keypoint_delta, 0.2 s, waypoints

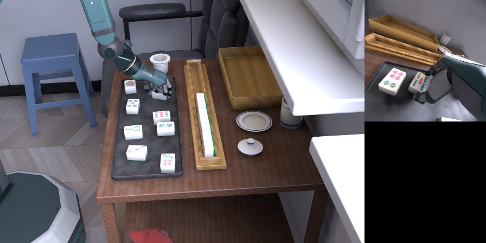R -96 756 1195, 10 95 30, 95 -1 -31, 31, tips 15 14 124, 15 77 125, 6 43 71. Camera 779, -2 59 81, 100 3 0

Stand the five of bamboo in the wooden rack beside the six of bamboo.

R473515472567472543531472535t500505500i500495500m500500498
